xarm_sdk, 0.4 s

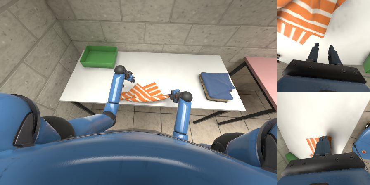R 486 -236 88, 48 13 -87, -81 -32 -50, 3. L 587 110 127, 33 -25 -91, 49 87 -6, 34. Base. Head 5 62. Camera 94 6 833, 47 4 -88, 9 -100 0
right.set_servo_cartesian([485.7, -236.3, 88.5, -150.2, -2.6, -70.0])
right.set_gripper_position(23)
left.set_servo_cartesian([586.6, 110.0, 127.1, -176.3, 24.2, 152.1])
left.set_gripper_position(309)
base.move(0.0, 0.0, 0.0)
head.move(4.9, 62.0)

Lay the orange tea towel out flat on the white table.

right.set_servo_cartesian([485.6, -236.4, 88.6, -150.2, -2.6, -70.0])
right.set_gripper_position(30)
left.set_servo_cartesian([604.5, 42.1, 116.2, -177.6, 23.9, 140.9])
base.move(0.0, 0.1, 0.0)
